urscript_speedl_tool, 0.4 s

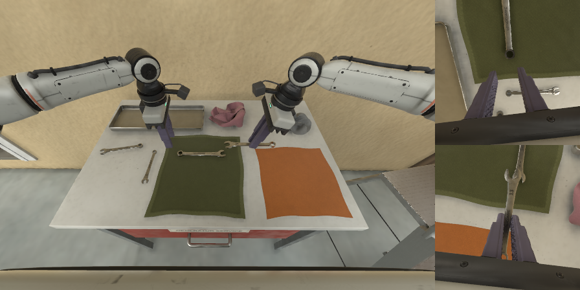R 119 431 349, -28 96 0, 1 0 100, 13. L -167 446 374, 1 100 0, 5 0 -100, 37. Base. Head 0 52. Camera 1332, 0 79 62, 100 0 0

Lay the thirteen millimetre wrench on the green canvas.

speedl(in_tool([0.141, -0.010, 0.068, 0.00, 0.00, 0.00]), a=5) # right
rq_move(240) # right
speedl(in_tool([-0.167, -0.024, -0.002, 0.01, -0.01, -0.12]), a=5) # left
rq_move(175) # left
set_base([0.000, 0.000, 0.000])
set_head([0.00, 0.00])
